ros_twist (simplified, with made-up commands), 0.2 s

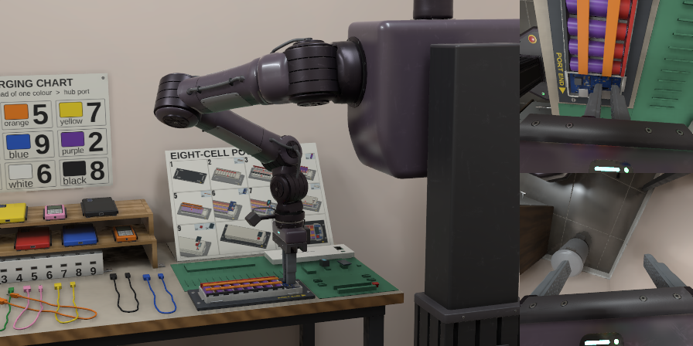R 559 -332 173, 0 0 -100, 90 43 0, 110. L 361 178 26, 0 0 -100, 100 0 0, 12. Base. Camera -1244 680 576, 95 -26 -18, -27 -96 -1

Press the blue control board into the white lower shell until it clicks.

right_twist: {linear: {x: 0.002, y: 0.000, z: -0.001}, angular: {x: 0.00, y: 0.00, z: 0.00}}
right_gripper: {position: 0.110}
left_twist: {linear: {x: 0.003, y: 0.001, z: 0.034}, angular: {x: 0.00, y: 0.00, z: 0.00}}
left_gripper: {position: 0.000}
cmd_vel: {linear: {x: 0.000, y: 0.000}, angular: {z: 0.00}}
